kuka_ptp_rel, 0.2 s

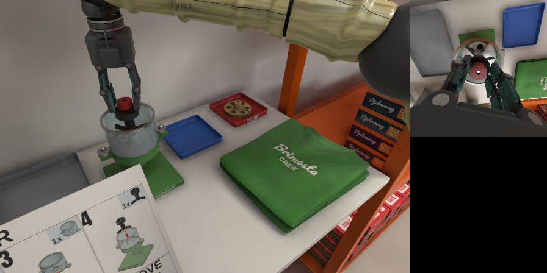R joints 128 7 62 58 133 93 59, 856 59 257, 0 1 -100, -27 -96 -1, 42. Torso joints 397. Base. Camera 314 109 558, 71 -32 -63, -43 -90 -2

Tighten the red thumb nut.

PTP_REL {A1 -1.74, A2 0.71, A3 3.64, A4 -0.19, A5 -3.22, A6 1.56, A7 -21.45}
